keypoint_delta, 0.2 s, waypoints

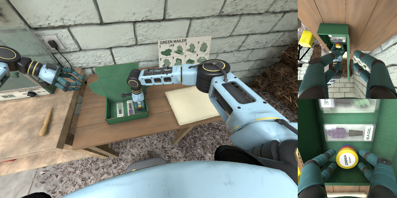R -63 542 350, 0 100 0, -23 0 97, 54, tips 19 -35 131, 19 35 131, -19 35 131, -19 -34 131. L -358 361 361, 69 70 17, -23 0 97, 30, tips 18 23 131, 19 -23 131, -19 -23 131, -19 23 131. Base. Head -12 54. Camera 592, 0 81 58, 100 0 0

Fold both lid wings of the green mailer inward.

R501478500499499504501499495t500500500i500500500m500501500r500499500 L500500500499500505501500496i500500500m500500500r500500500 B500500500
